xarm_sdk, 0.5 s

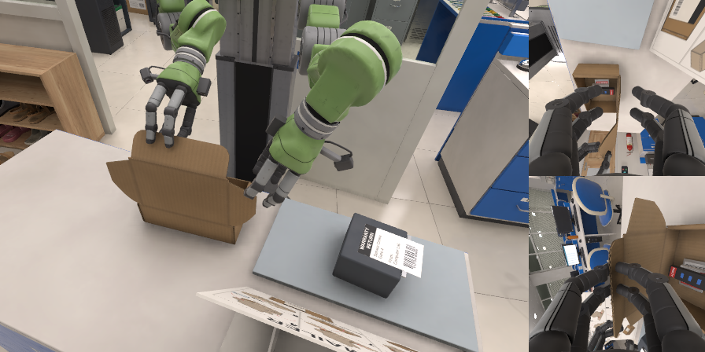R 531 -14 228, 84 -1 -55, -55 1 -84, 0, tips 18 -8 147, 18 5 145, -18 5 145, -18 -9 146. L 558 184 198, 0 -41 -91, 100 0 0, 42, tips 18 29 147, 18 -29 147, -18 -29 147, -18 29 146. Base. Camera 933 253 573, -72 -13 -68, -24 97 6
right.set_servo_cartesian([530.8, -13.7, 228.3, -123.1, 0.2, -90.9])
right.set_gripper_position(0)
right.move_thumb(18.0, -8.3, 147.2)
right.move_index(18.4, 4.9, 145.1)
right.move_middle(-18.4, 5.2, 144.9)
right.move_ring(-18.4, -8.6, 146.4)
left.set_servo_cartesian([558.1, 184.0, 198.0, -179.7, 24.1, 90.1])
left.set_gripper_position(281)
left.move_thumb(18.1, 28.7, 146.6)
left.move_index(18.4, -28.9, 146.9)
left.move_middle(-18.4, -29.0, 146.6)
left.move_ring(-18.4, 28.7, 146.5)
base.move(0.0, 0.0, 0.0)

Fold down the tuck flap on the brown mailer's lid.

right.set_servo_cartesian([528.6, -14.3, 194.8, -101.0, 0.0, -90.8])
right.set_gripper_position(3)
right.move_thumb(18.1, 9.9, 137.9)
right.move_index(18.4, -12.7, 136.7)
right.move_middle(-18.4, -11.0, 136.9)
right.move_ring(-18.4, 15.5, 133.4)
left.set_servo_cartesian([559.6, 184.2, 197.5, -179.7, 24.1, 90.1])
left.move_index(18.4, -29.0, 146.8)
left.move_middle(-18.4, -28.7, 146.5)
left.move_ring(-18.4, 28.1, 146.4)
base.move(0.1, -0.1, 0.0)
